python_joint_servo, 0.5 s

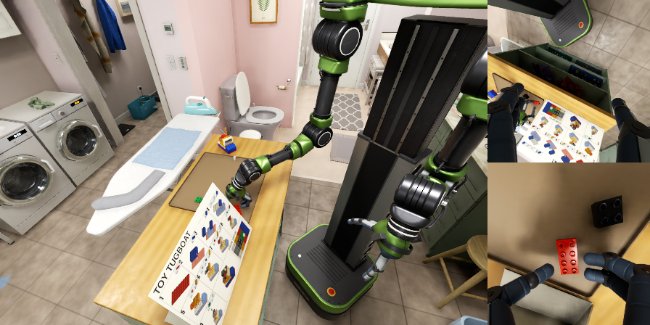R joints 6 -4 90 -12 -45 -163, 499 -283 31, 2 -1 -100, -95 32 -2, 39, tips 0 -28 129, 12 28 130, -12 27 130. L joints 6 -16 142 -9 -101 -128, 360 212 265, 4 -40 -92, 56 77 -31, 126, tips 0 75 145, 12 -74 147, -12 -74 147. Torso joints 802. Base. Camera 787 325 880, -37 -66 -65, -84 54 -6
right.servo_j([0.108, -0.076, 1.568, -0.205, -0.791, -2.839])
right.gripper.move(0.039)
right.move_thumb(0.000, -0.028, 0.129)
right.move_index(0.012, 0.028, 0.130)
right.move_middle(-0.012, 0.027, 0.130)
left.servo_j([0.109, -0.284, 2.477, -0.149, -1.763, -2.239])
left.gripper.move(0.126)
left.move_thumb(0.000, 0.075, 0.145)
left.move_index(0.012, -0.074, 0.147)
left.move_middle(-0.012, -0.074, 0.147)
torso.move(0.802)
base.move(0.000, 0.000, 0.000)

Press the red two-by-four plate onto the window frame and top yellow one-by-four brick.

right.servo_j([0.109, -0.070, 1.539, -0.203, -0.765, -2.837])
right.move_middle(-0.012, 0.028, 0.130)
